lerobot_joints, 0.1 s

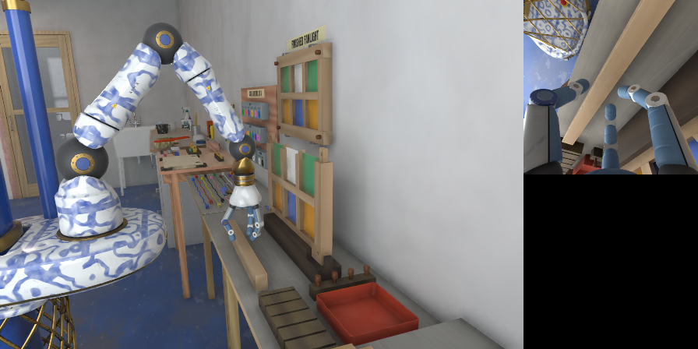R joints -10 33 -7 120 8 28 -2, 454 29 868, 0 -1 -100, 100 0 0, 40, tips 0 -43 147, 18 10 147, -18 10 147. Torso joints 566. Base. Camera 231 -914 1263, 27 94 -22, 96 -29 -4
{"j1.pos": -10.4, "j2.pos": 32.9, "j3.pos": -7.0, "j4.pos": 119.8, "j5.pos": 7.6, "j6.pos": 27.5, "j7.pos": -2.2, "grip.pos": 28, "thumb_x.pos": 0.0, "thumb_y.pos": -43.3, "thumb_z.pos": 146.7, "index_x.pos": 17.9, "index_y.pos": 10.3, "index_z.pos": 146.7, "middle_x.pos": -18.0, "middle_y.pos": 10.2, "middle_z.pos": 146.7, "t1.pos": 565.9, "forward.pos": 0.0, "left.pos": 0.0, "turn_left.pos": 0.0}

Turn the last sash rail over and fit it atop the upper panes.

{"j1.pos": -10.5, "j2.pos": 33.3, "j3.pos": -6.8, "j4.pos": 119.7, "j5.pos": 7.8, "j6.pos": 27.1, "j7.pos": -2.0, "grip.pos": 29, "thumb_x.pos": 0.0, "thumb_y.pos": -43.3, "thumb_z.pos": 146.8, "index_x.pos": 18.0, "index_y.pos": 10.8, "index_z.pos": 146.3, "middle_x.pos": -18.2, "middle_y.pos": 10.2, "middle_z.pos": 146.6, "t1.pos": 565.9, "forward.pos": 0.0, "left.pos": -0.2, "turn_left.pos": 0.0}
